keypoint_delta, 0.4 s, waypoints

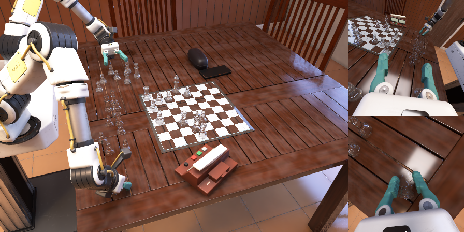R -157 681 503, 23 84 49, 91 0 -42, 27. L -246 568 1049, 43 24 -87, -89 -5 -46, 72. Camera 1449, 0 64 77, 100 0 0

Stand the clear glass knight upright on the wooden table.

R500499500482501508517501492 L500500500500500500500500500
